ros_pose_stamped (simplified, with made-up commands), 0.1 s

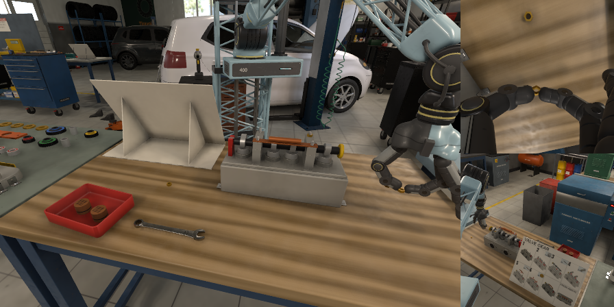R 868 178 64, 0 1 -100, 71 70 0, 5, tips 0 -16 159, 30 105 171, 0 12 161, -30 105 171. Base. Camera 1221 -312 394, -87 16 -47, 18 98 0
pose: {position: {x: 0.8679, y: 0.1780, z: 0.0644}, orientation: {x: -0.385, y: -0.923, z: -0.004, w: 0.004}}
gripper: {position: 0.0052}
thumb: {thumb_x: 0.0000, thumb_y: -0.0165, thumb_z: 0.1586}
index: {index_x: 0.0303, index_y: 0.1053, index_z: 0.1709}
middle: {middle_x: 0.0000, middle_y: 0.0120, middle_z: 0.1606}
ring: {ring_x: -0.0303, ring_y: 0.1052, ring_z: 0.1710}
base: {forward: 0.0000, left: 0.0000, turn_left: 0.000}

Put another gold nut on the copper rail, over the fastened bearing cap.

pose: {position: {x: 0.8650, y: 0.1706, z: 0.0902}, orientation: {x: -0.393, y: -0.919, z: -0.004, w: 0.004}}
gripper: {position: 0.0000}
thumb: {thumb_x: 0.0000, thumb_y: -0.0055, thumb_z: 0.1516}
index: {index_x: 0.0303, index_y: 0.1031, index_z: 0.1724}
middle: {middle_x: 0.0000, middle_y: -0.0050, middle_z: 0.1506}
ring: {ring_x: -0.0303, ring_y: 0.1022, ring_z: 0.1730}
base: {forward: 0.0002, left: 0.0000, turn_left: 0.000}
